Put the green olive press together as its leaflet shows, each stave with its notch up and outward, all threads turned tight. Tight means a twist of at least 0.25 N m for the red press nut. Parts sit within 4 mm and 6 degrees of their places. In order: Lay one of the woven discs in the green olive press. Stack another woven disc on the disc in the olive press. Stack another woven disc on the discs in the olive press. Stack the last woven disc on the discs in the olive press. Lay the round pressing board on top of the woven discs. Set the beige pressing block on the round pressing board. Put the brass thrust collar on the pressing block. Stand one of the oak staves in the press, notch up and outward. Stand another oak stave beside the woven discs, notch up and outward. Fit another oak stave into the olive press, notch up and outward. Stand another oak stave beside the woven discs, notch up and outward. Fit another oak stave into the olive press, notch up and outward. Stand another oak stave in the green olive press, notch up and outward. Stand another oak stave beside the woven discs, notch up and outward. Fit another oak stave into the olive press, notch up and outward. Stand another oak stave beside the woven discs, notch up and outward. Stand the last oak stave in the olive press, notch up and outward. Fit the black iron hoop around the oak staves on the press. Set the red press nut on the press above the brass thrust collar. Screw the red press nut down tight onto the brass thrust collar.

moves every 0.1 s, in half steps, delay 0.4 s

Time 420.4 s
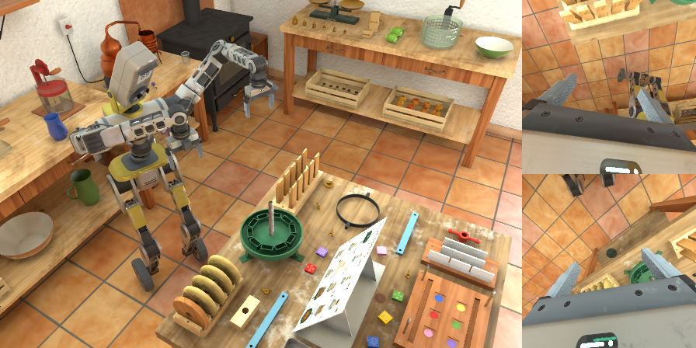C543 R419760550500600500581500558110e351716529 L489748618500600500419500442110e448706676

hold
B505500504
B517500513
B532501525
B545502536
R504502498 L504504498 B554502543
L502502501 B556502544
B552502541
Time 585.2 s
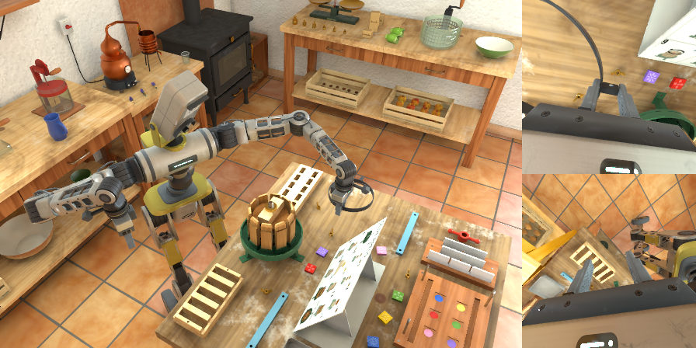C543 R387758454500600500447500585058e322733466 L568809532500600500446500416031e530744592

L448420473
L445424470
L437430467501500498500
L428444462
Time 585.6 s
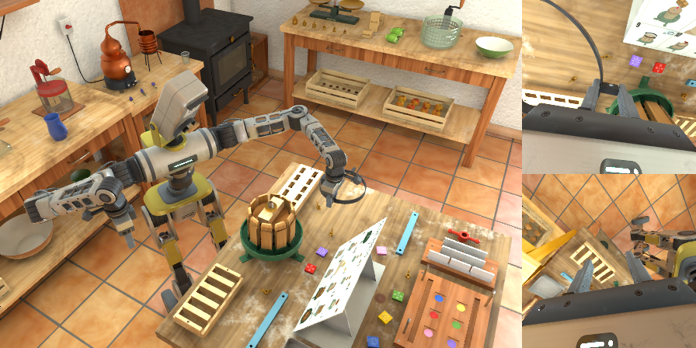C543 R387758454500600500447500585058e322732466 L557792526500600500447500415031e529738593

L420460459504500498500e491466466
L417476457e490466464
L416488456503498500500e490472460
L414496454e491480456
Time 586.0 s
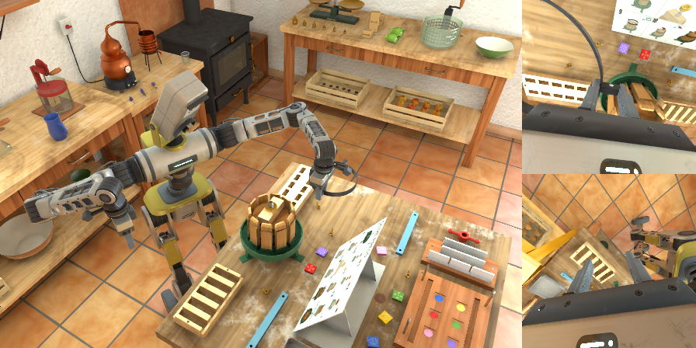C543 R387758454500600500447500585058e322733466 L545776520500600500448500415031e528732589

L413498456e488478450
L413498456e485476448
L413498456e481476443
L412502453501500498500e479478439
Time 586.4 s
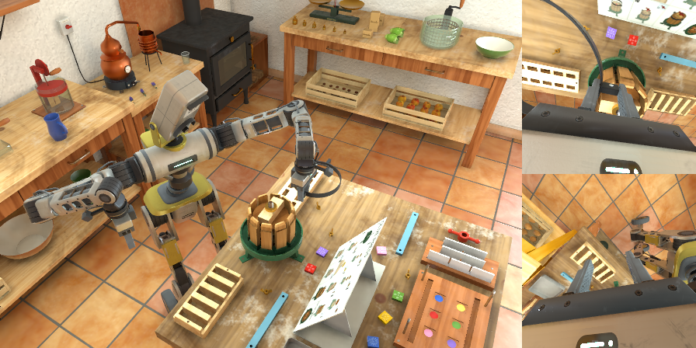C543 R387758454500600500447500585058e322732466 L527771511501600501449501414031e526726582

L414510454e476482436
L419522458504500498500e476488436
L425536463e477498437
L446540471e484504452
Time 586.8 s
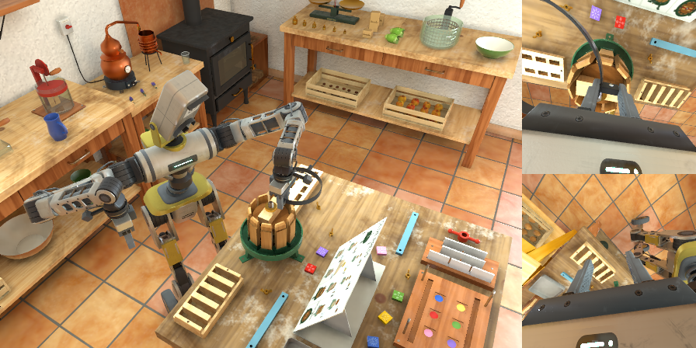C543 R387758454500600500447500585058e322733466 L508771502500600501449501414031e523722572

L469538484e490508470
L488522496e495504486
hold
L502498501
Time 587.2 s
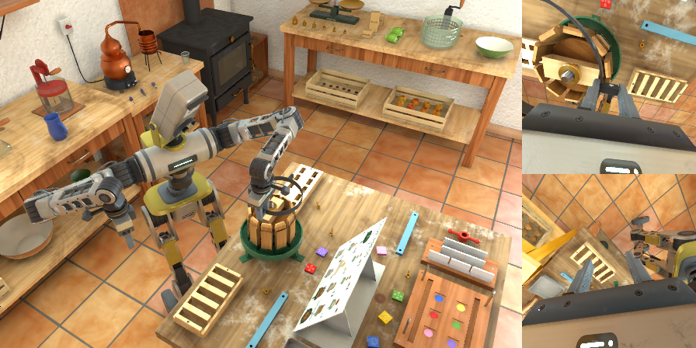C543 R387758454500600500447500585058e322732466 L491776493501600502450502414031e518720559

hold
L502498501504498498500
hold
L500502500499500502500
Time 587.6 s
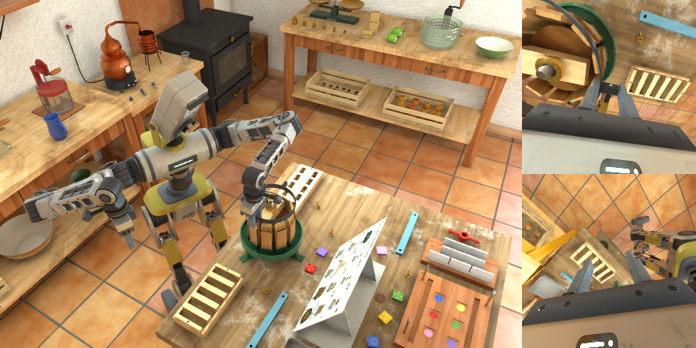C543 R387758454500600500447500585058e322733466 L486781491501600501449502414031e517721555

L502512501491498506500
L503520502490498507500
L503522502
L500516500
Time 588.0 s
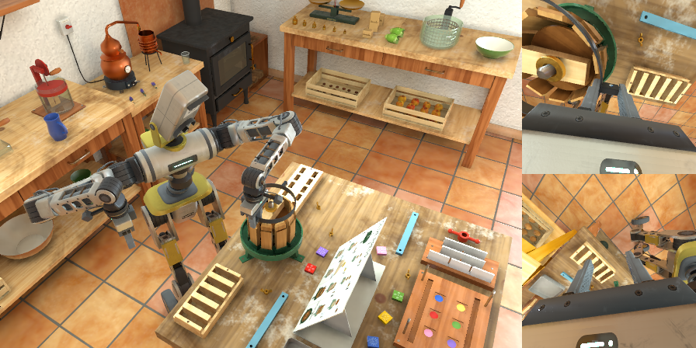C543 R387758454500600500447500585058e322733466 L486781491501600502450502413031e517721555

hold
L499500502
hold
hold
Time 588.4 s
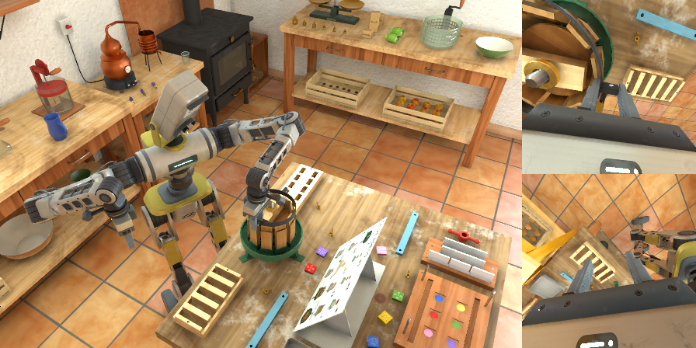C543 R387758454500600500447500585058e322733466 L487786491496600495451494413031e520724558

hold
L500500500500500500510
L500500500500500500506
hold
L499500502501500498500
hold
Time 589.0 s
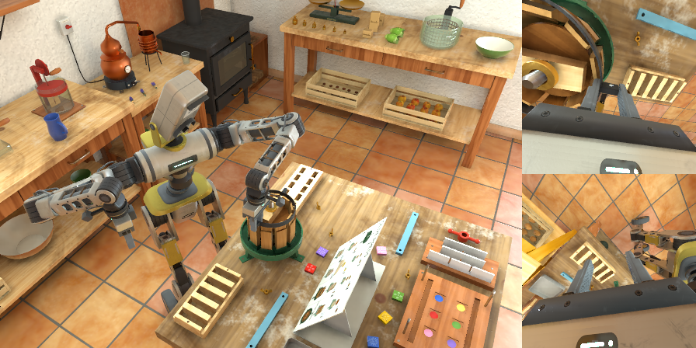C543 R387758454500600500447500585058e322733466 L487786491497600496451494413031e520724558

hold
hold
L501468498
L502438501500498500500
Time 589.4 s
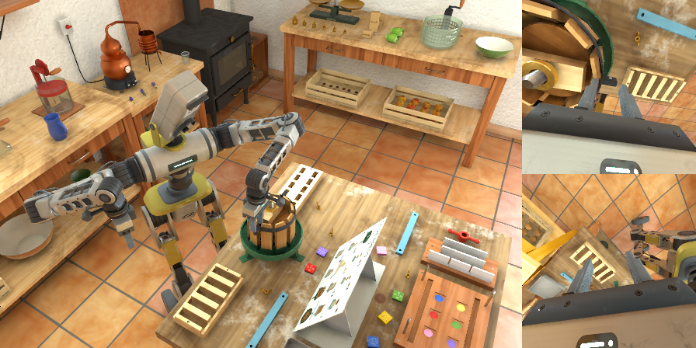C543 R387758454500600500447500585058e322733466 L487786491497600495451494413037e520724558

L508432506497488500500
L519446515497472500520e498474532
L537458528496450502500e505480549
L550466540493430502500e513490568
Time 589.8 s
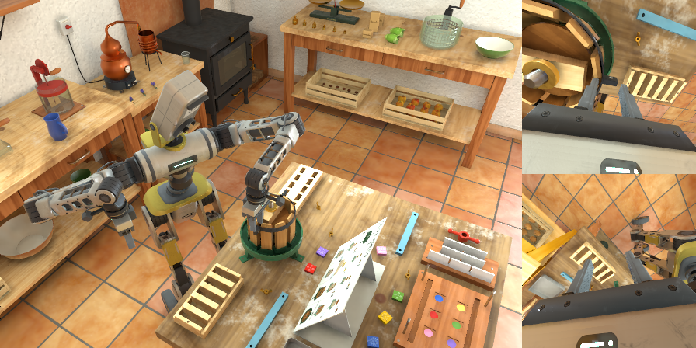C543 R387758454500600500447500585058e322733466 L487784491497600496451495413037e520724558

L564470551492412504500e515496582
L573466556489400504500e510498589
L575464557489396504500e507504586
L572464558489400504500e503508578
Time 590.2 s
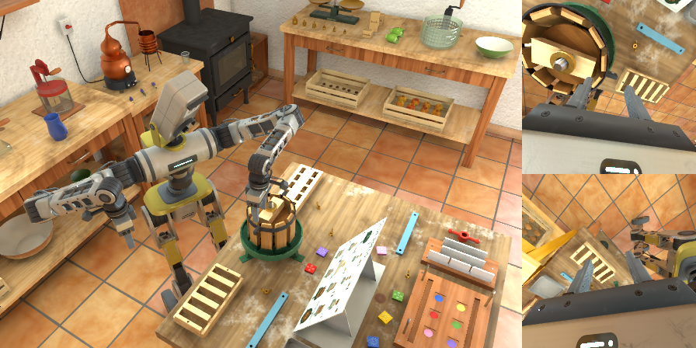C543 R387758454500600500447500585058e322733466 L491772494498600492470492405057e520719565

L565470553490410503500e501508564
L556474545493424502500e499508547
L540480533496442502500e498504532
L529486522497460500500
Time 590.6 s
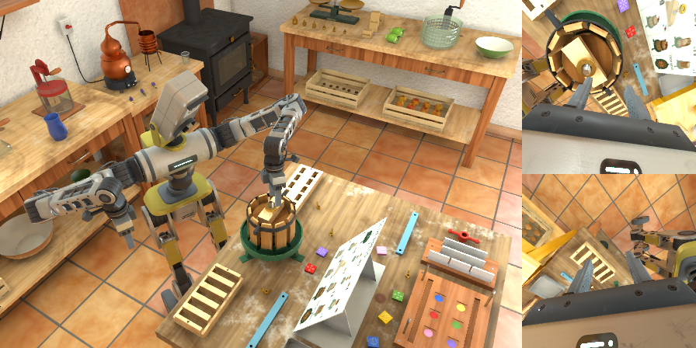C543 R387758454500600500447500585058e322733466 L506765505503599485538485409057e522719583

L516494512497480500500
L505498504500494500500
hold
hold
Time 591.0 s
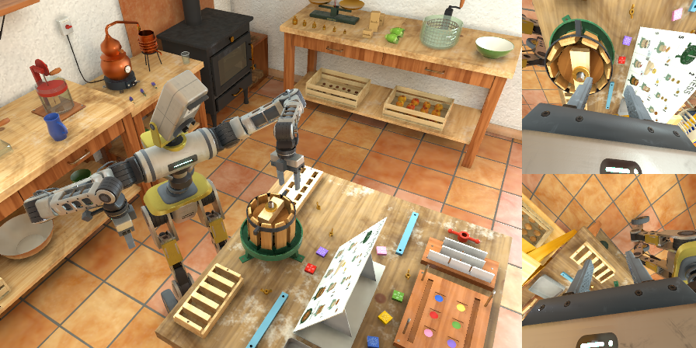C543 R387758454500600500447500585058e322733466 L518759515510598482581482445057e523720594

L500500500500500500500
B498500497
B494500492
B490500486
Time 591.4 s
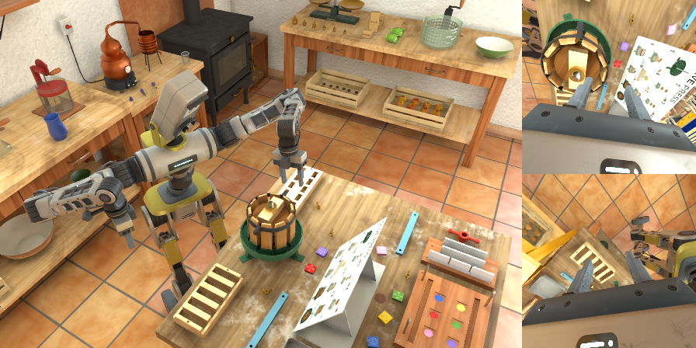C543 R387758454500600500447500585058e321732466 L520758516511598482586482453057e523721596

B485500481
B481500475
L498500499 B477501469
B474501463
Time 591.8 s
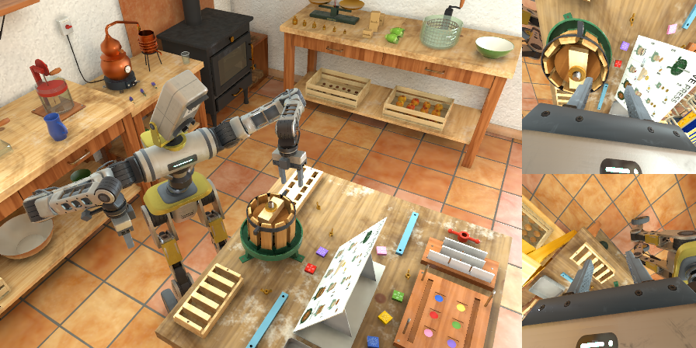C543 R385758455500600500447500585058e320732468 L519758516511598482586482452057e522721595

R499500502 B470501458
B466501453
B462502448
R499498502 B459503443
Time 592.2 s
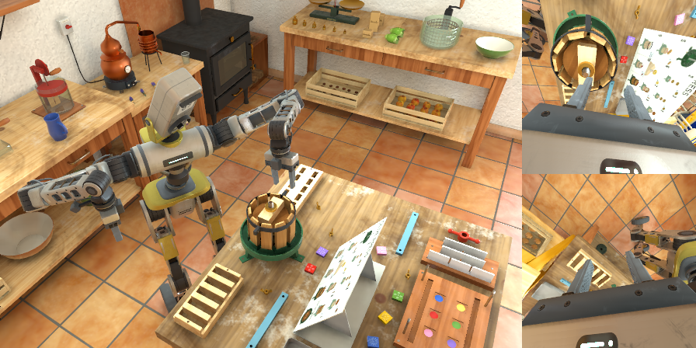C543 R373758463500600500454500589058e309732480 L511758514510598482582482446057e520721593

B456503439
L500500500 B453503435
B450503432
R499500502 B447503428
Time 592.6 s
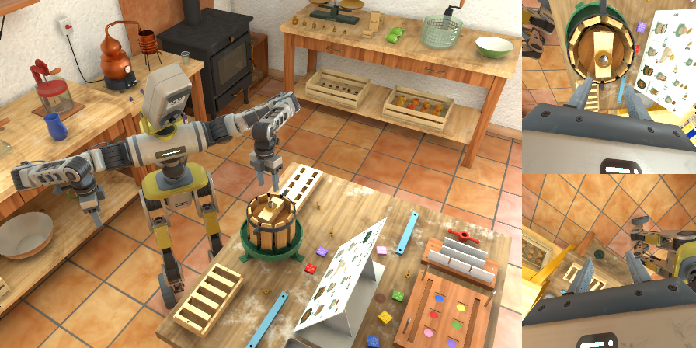C543 R353758481500600500466500594058e292733506 L496758512507598481574482435057e516721589

B445503424
B443504421
B442505419
L500500500 B440505418
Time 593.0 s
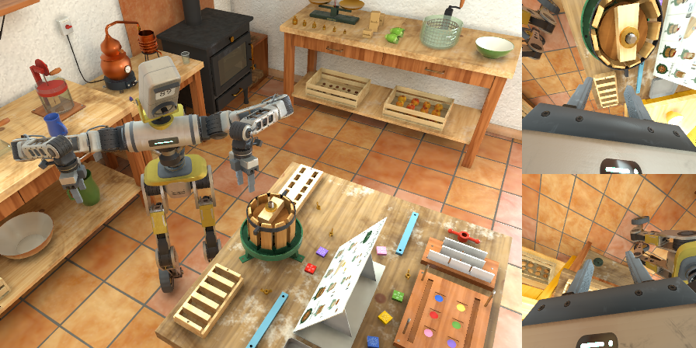C543 R328758510500600500485500599058e273733547 L475758513503598480560482422057e510721584

B439505416
B438505414
B437505413
B437505413
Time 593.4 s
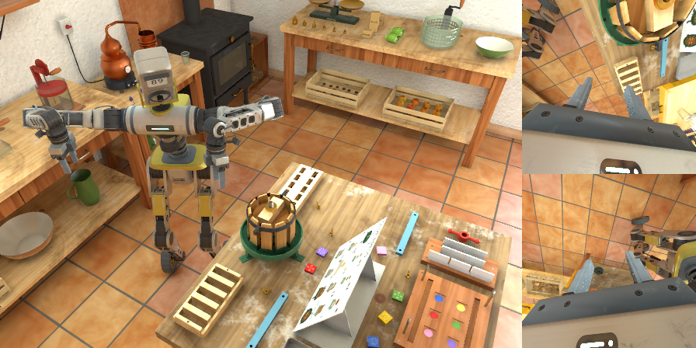C543 R307758550500600500508500600058e262733599 L450758519499598479541482410057e501721581

B437505412
R500500500 B437505412
B437505413
B438505415
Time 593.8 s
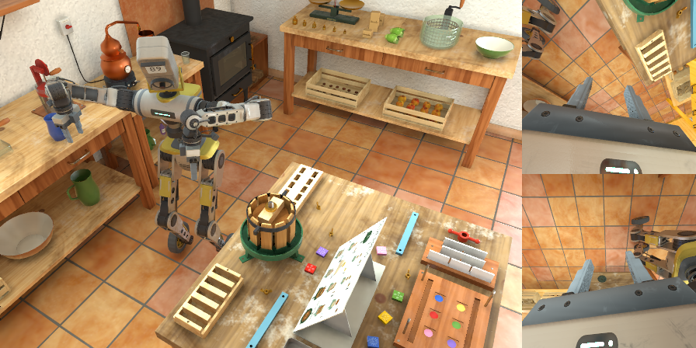C543 R295758599500600500533500594058e264733657 L426758533493598480517482403057e490720580

B439504416
B440504418
B442504420
B444504422
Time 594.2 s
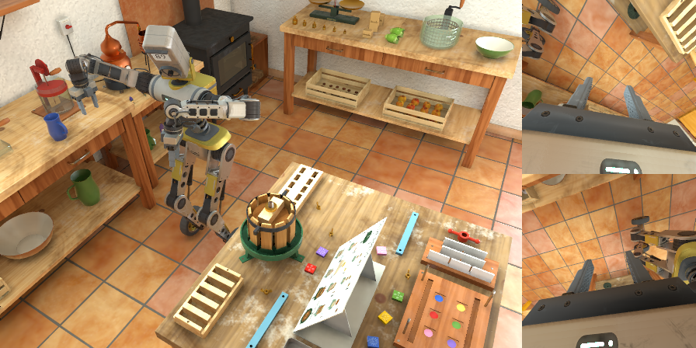C543 R296758650500600500556500583058e281733715 L405758552489598483491482402057e479720581

B446504425
B448504429
B451503432
L501500498 B454503436
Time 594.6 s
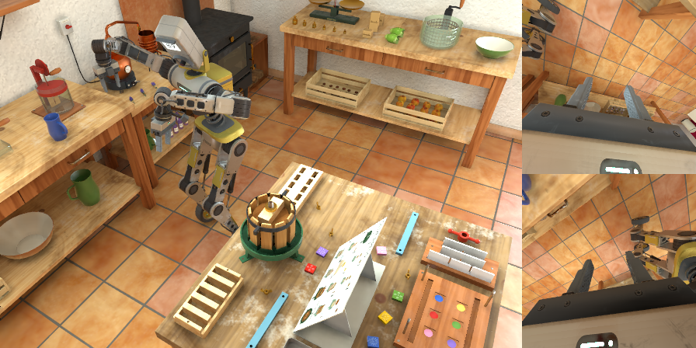C543 R309758697500600499575500566058e310733763 L391758576485598486468482407057e470720585

R500500497 B457502440
L501500498 B460502445
B463501449
B467501454
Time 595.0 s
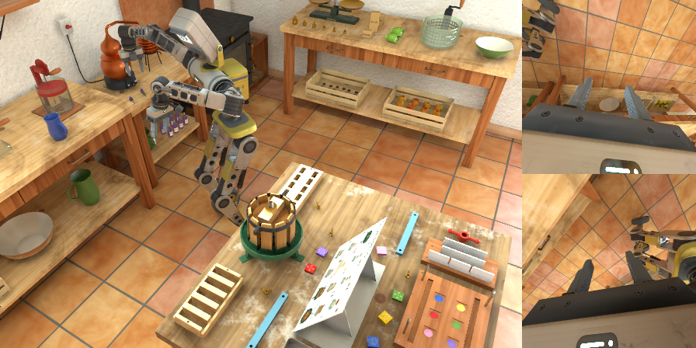C543 R330758734500600499587500549058e345733798 L384758598482598490448482416057e463720590

B471501460
R498500499 B474501465
L500502497 B478501470
B483500476
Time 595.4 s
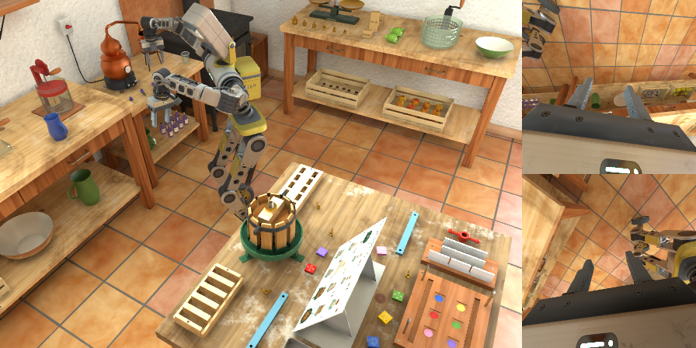C543 R351758759500600500594500534058e376733820 L382758616480598493435482426057e458721595

B487500482
R497502498 L500502497 B491500487
L501500498 B495500493
B497500496
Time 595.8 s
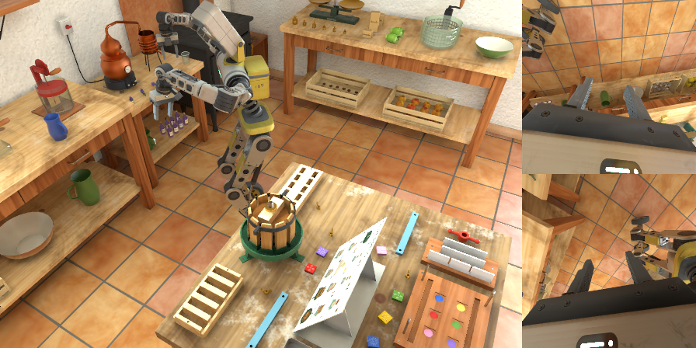C543 R367758774500600500597500523058e399733831 L382758628480598495428482434057e456721599

B492500493
B484500486
B475501478
L503498502 B466501470
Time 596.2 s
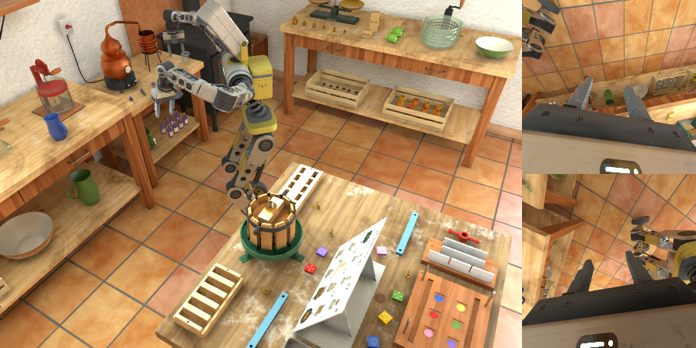C543 R373758778500600500598500519058e407733835 L382758632480598496425482437057e455721600

R502498501 B458501462
B451502456
B446503450
L502500501 B441503446
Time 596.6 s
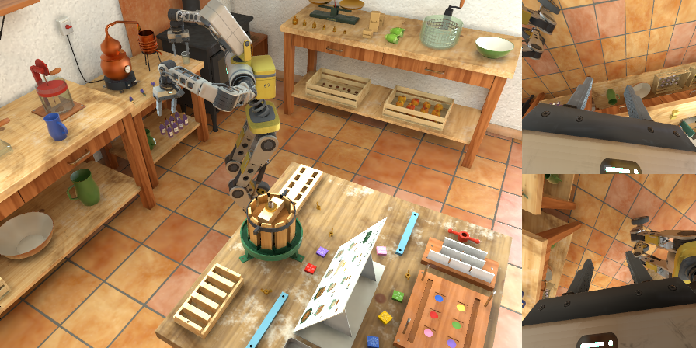C543 R380758783500600500599500515058e417732838 L384758636480598497422482440057e456721602

L500500500 B436503442
R502500501 B432504439
B430504436
B429504435
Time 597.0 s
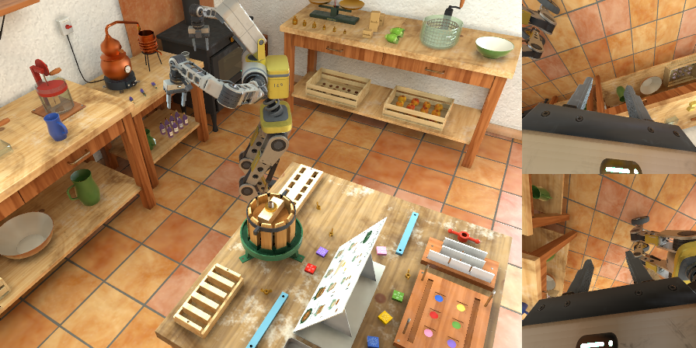C543 R409758797500600500600500503058e452733847 L394758651479598499415482450057e461721608

L500500500 B429504434
B430505435
B431504437
B434504440
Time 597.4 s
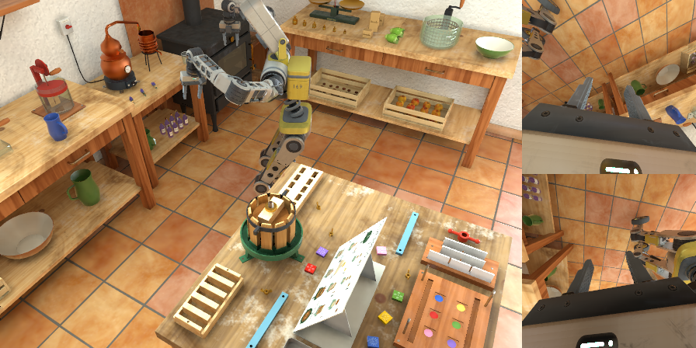C543 R452758810500600500599500485058e503733851 L411758669480598503408482466057e468721614

B438503444
B443503448
B449502453
B456502459
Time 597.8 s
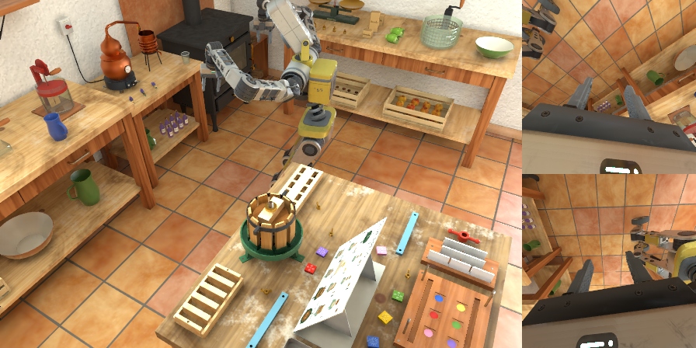C543 R499758815500600500594500466058e557733845 L431758684480598507403482484057e477721620

B463501466
B471501473
L498502499 B479500481
B488500489
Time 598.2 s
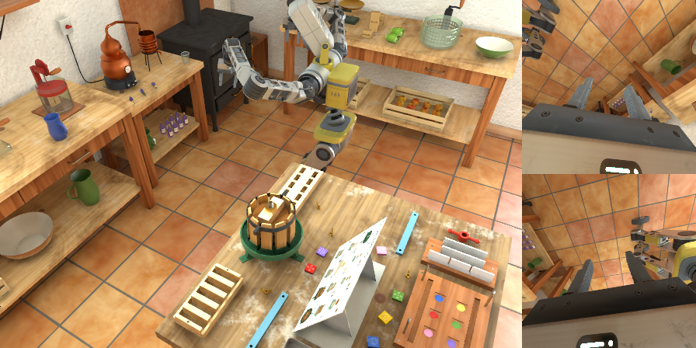C543 R538758812499600500588500452058e600733833 L451758694482598510402482500057e486721623

R496502499 L497500498 B494500497
B495500505
B489500514
B480499524
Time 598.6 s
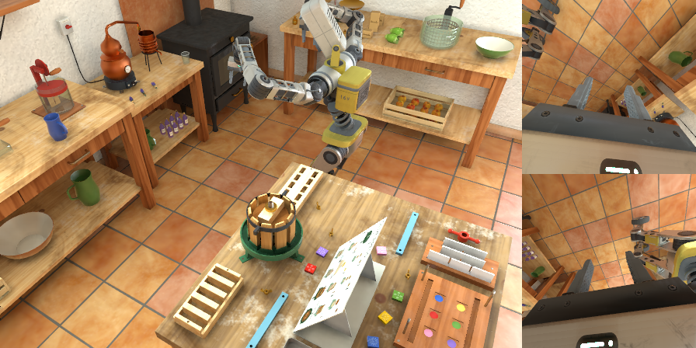C543 R558758808499600500583500445058e622733824 L461758697482598511402482508057e490721624

B472499534
R501498498 L502500497 B465499542
R498498499 B459499549
B453498557
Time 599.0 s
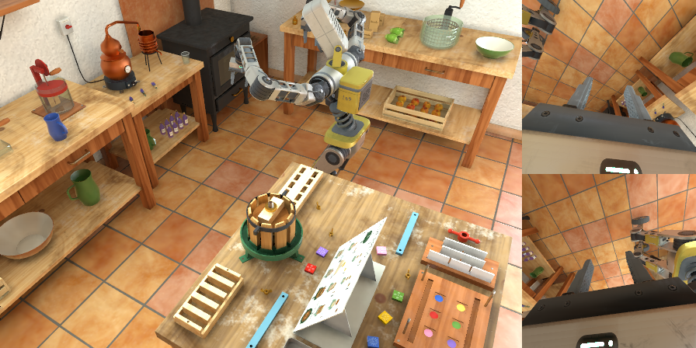C543 R558758806500600500584500445058e623733822 L463758694483598511402482507057e494721621

B448497564
L503498500 B444496569
R500500500 B440495574
B437495578
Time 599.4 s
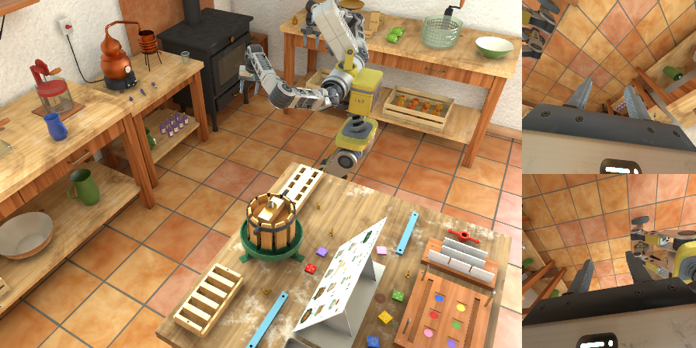C543 R558758794500600500590500456058e620732818 L477758672481598509402482495057e516721603

B435495581
L501500498 B434495582
B433495583
B433495582
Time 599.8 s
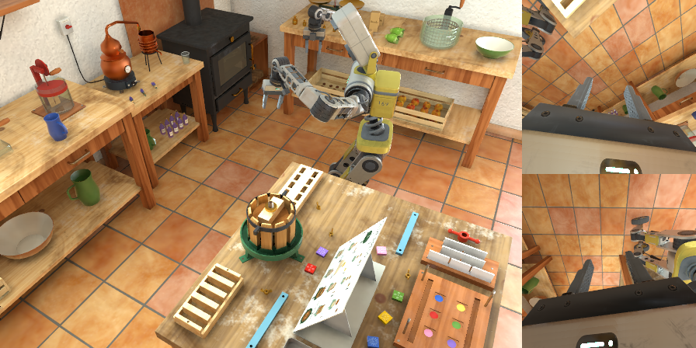C543 R560758775500600500597500475058e616732811 L506758639480598505405482475057e558721579

B435495581
B437495578
B440496575
B443497570
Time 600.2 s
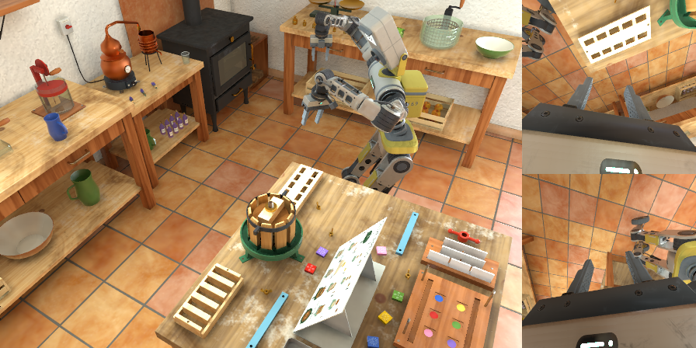C543 R568758753500600500600500499058e613732801 L548758607479598500414482453057e613721562

B448497565
L499500502 B453497558
B459498551
R499502502 L496500502 B466499543
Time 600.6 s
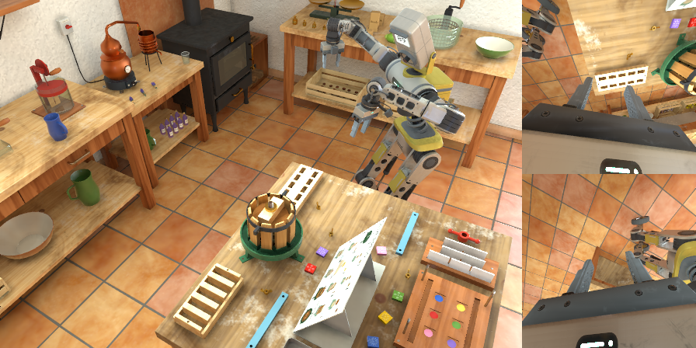C543 R580758734500600500597500522058e613732792 L595758588480598496427482434057e669721559

B472499534
B479499525
R499500502 B487500516
R499500502 L497500500 B495500508
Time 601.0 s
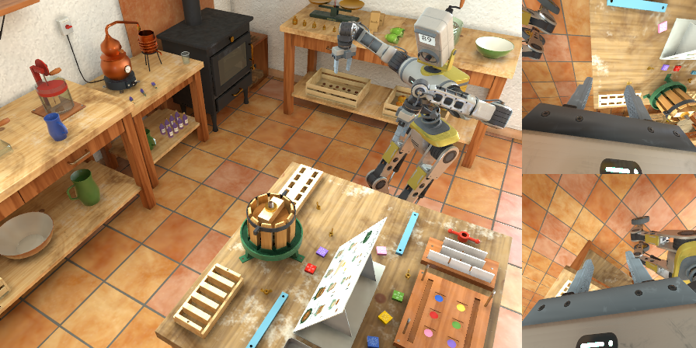C543 R593758722500600500592500539058e614732785 L633758581481598492440482422057e711721565

hold
hold
hold
hold
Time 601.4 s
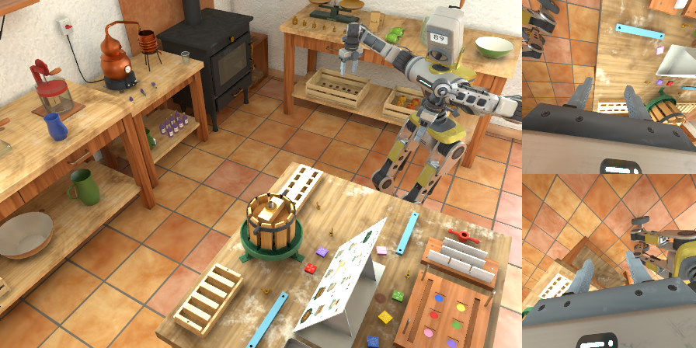C543 R599758718500600500589500546058e616732782 L650758580481598490446481418057e729721571

L500500500
hold
hold
L513520483501500498500
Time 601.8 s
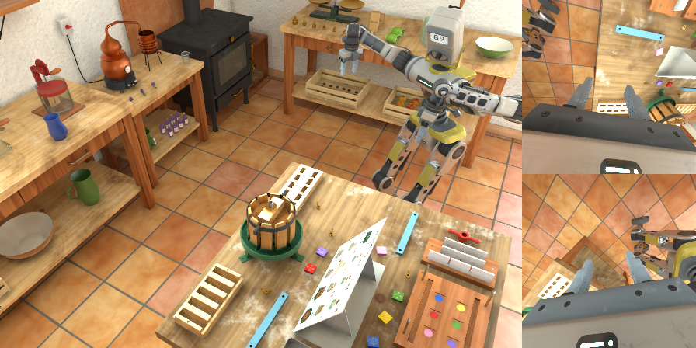C543 R599758718500600500588500547058e615732782 L650758580482598490446482418057e729721571

L530544465502500497500
L544566446504498495500
L551576436502498494500
L557582433502500494500
L558584431503500492500
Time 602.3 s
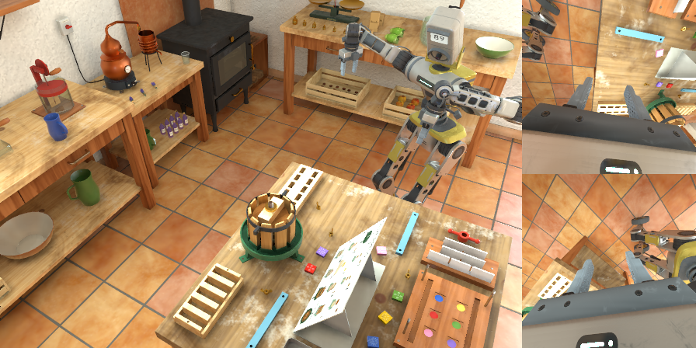C543 R599758718500600500588500547058e615732782 L652761578482598491446482418057e730722570

L558584431505498494500
L556584430502498494500
L556584430502498494500
L558584431503498492500
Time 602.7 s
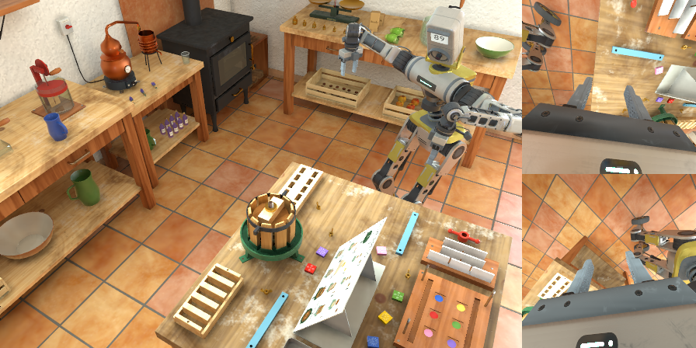C543 R599758718500600500588500547058e615732782 L663777564486599493446486417057e740735568

L558584431503498492500
L556584430502498494500
L556582430502498494500
L558582431502500494500
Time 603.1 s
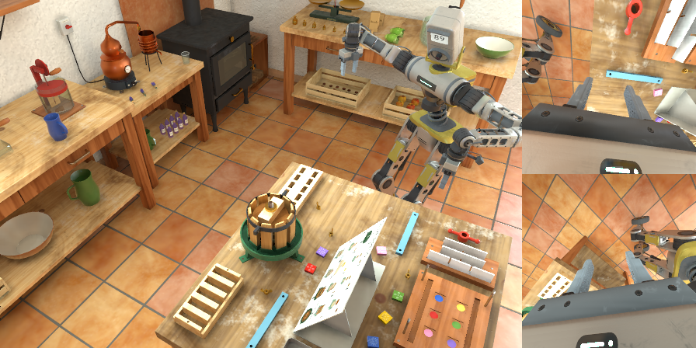C543 R599758718500600500588500547058e615732782 L675795549491600496447492416057e749747568

L555580434502500494500
L550574438502498494500
Re500498500 L539558449e480504493
L528540463501500498500e485506493
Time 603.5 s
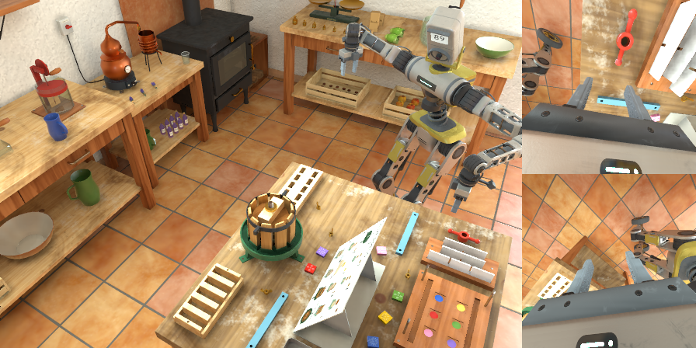C543 R599758718500600500588500547058e615732782 L687813534496600498447496415057e752752569

L516522482e492504497
Le498500499
hold
hold
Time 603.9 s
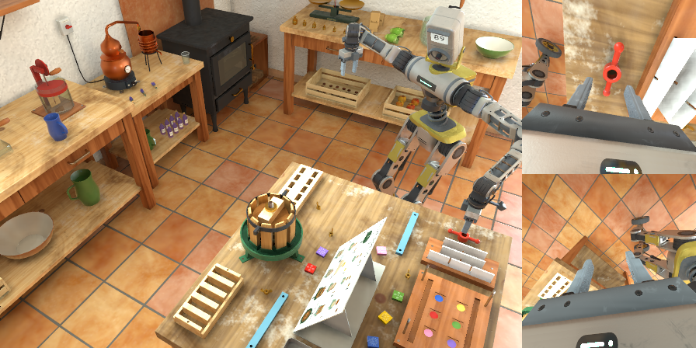C543 R599758717500600500588500547058e615732782 L697828522500600500448500415057e749752568

hold
hold
hold
L497500500
hold
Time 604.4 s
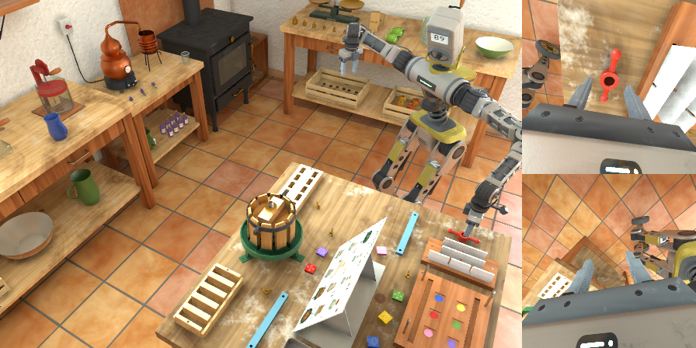C543 R599758717500600500588500547058e615732782 L698829520500600500447500415057e748752568

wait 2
L496516502
L493532502500502500500
L496542502
L497542500
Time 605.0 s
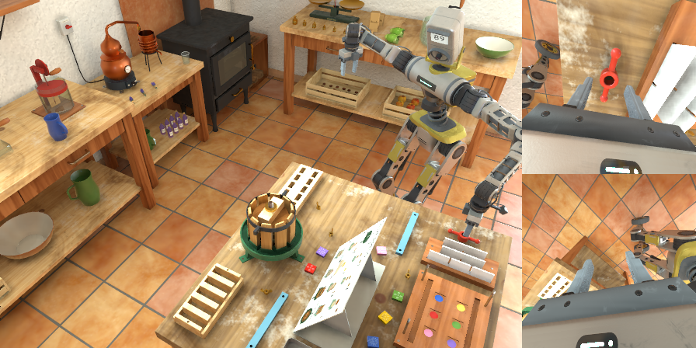C543 R599758717500600500588500547058e615732782 L697829520500600500447500415057e747752568

L500540500
L500534500e487512497
L500520500e496512499
hold
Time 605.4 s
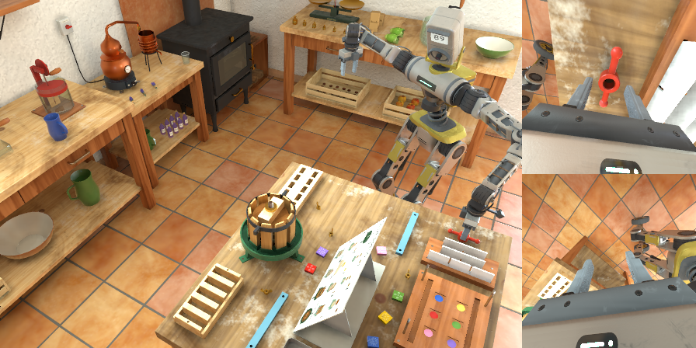C543 R599758717500600500588500547058e615732782 L696836521500600500447500415057e745753567

hold
hold
L500500500500500500460
L500500500500500500460
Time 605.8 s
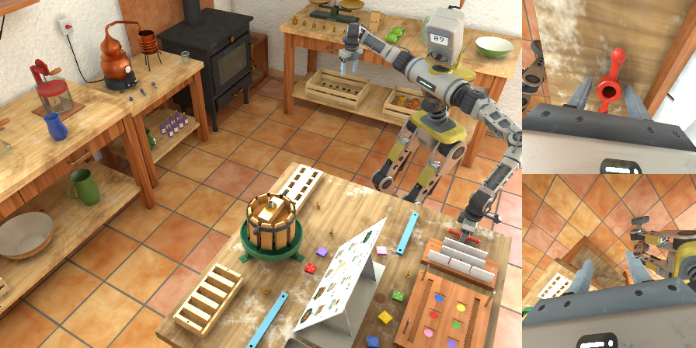C543 R599758717500600500588500547058e615733781 L696842521500600500447500415057e742755566

L500500500500500500460
L500500500500500500490
L500500500500500500490
L500500500500500500490
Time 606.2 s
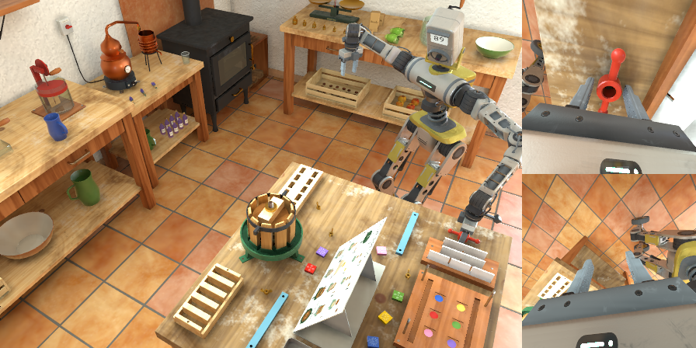C543 R599758717500600500588500547058e615733781 L696842521500600500447500415040e742755566

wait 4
L500468500
L500438503
L493418515500510500500
L484416533500522500500
L474414553500534500500
L467414570500546500500
